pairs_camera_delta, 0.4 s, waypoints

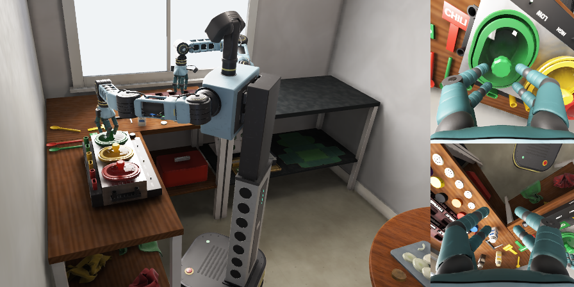R -184 -290 1976, -6 87 49, -20 48 -86, 40, tips 19 -28 131, 19 28 131, -19 28 131, -19 -28 131. L -512 -59 1771, -7 87 49, 77 36 -53, 42, tips 18 29 131, 19 -29 130, -19 -26 130, -19 26 131. Base. Camera 1013, 6 -87 -49

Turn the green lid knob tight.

R: position x=+0 y=+0 z=+1 rotation rx=+0.0 ry=+0.0 rz=+0.0 grip=+1 thumb thumb_x=+0 thumb_y=+0 thumb_z=+0 index index_x=+0 index_y=+0 index_z=+0 middle middle_x=+0 middle_y=+0 middle_z=+0 ring ring_x=+0 ring_y=+0 ring_z=+0 | L: position x=+7 y=-1 z=-5 rotation rx=+1.8 ry=-20.2 rz=-11.6 grip=-1 thumb thumb_x=+0 thumb_y=+0 thumb_z=+0 index index_x=+0 index_y=+0 index_z=+0 middle middle_x=+0 middle_y=-1 middle_z=+0 ring ring_x=+0 ring_y=+2 ring_z=+0 | base forward=+0 left=+0 turn_left=+0.0
